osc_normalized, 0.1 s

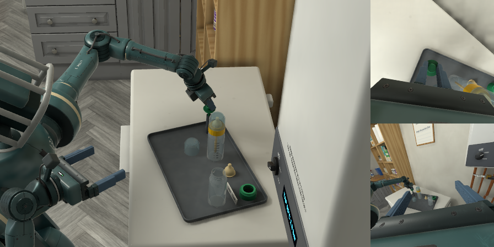R 344 -121 492, 59 81 -7, 81 -58 12, 110. L 454 580 132, 32 30 -90, 68 -73 -1, 22. Base. Camera 731 -1030 1443, -17 74 -65, 97 23 1

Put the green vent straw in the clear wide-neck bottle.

[0.000, 0.000, 0.000, 0.000, 0.000, 0.000, -1.00, 0.000, 0.000, 0.043, 0.000, 0.000, 0.000, 0.67, 0.000, 0.000, 0.000]
